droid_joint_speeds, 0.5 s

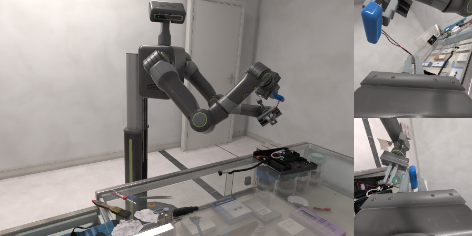R joints 43 27 97 74 -87 -104, 627 -146 305, 38 79 -48, 44 31 85, 19. L joints 48 -9 44 93 -71 -133, 633 -150 187, 3 -100 9, -75 -8 -66, 7. Torso joints 810. Camera 490 -1335 478, -24 93 -26, 96 26 4

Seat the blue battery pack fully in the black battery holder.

[0.08, -0.14, -0.01, -0.44, -0.15, 0.60, 0.92, -0.04, -0.03, 0.08, -0.15, 0.09, 0.21, 1.00, 0.000]
